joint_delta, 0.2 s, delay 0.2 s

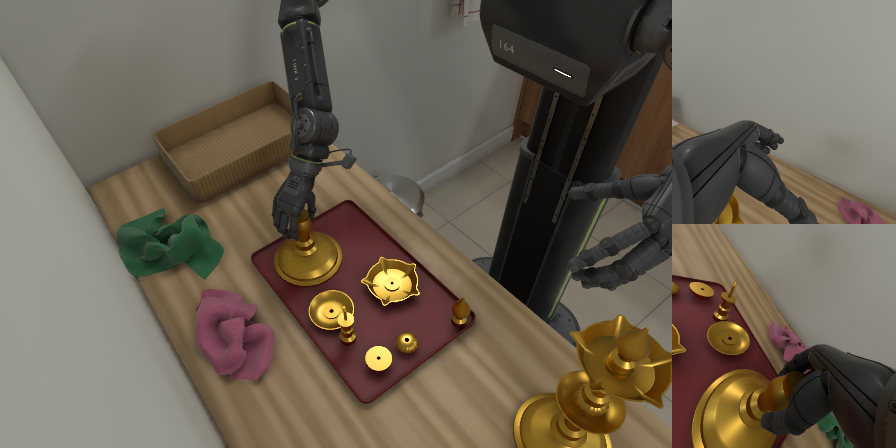R joints 88 44 -126 101 33 -33 75, 529 -174 956, -1 -1 -100, 94 35 -1, 46, tips 13 10 105, 17 68 106, 3 68 105, -10 68 103, -24 70 92. L joints -20 73 43 140 65 -63 101, 445 294 1300, 48 -66 -58, -79 -61 4, 81, tips 13 10 103, 18 -89 104, 3 -89 105, -11 -90 102, -24 -88 86. Torso joints 880. Base. Camera 815 431 1696, -34 -57 -75, -80 59 -8

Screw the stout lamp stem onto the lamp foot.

R554486416446702701173501t499501500i500501500m500500500r500501500l500501500 L499497500502498499500500 T501 B500500500
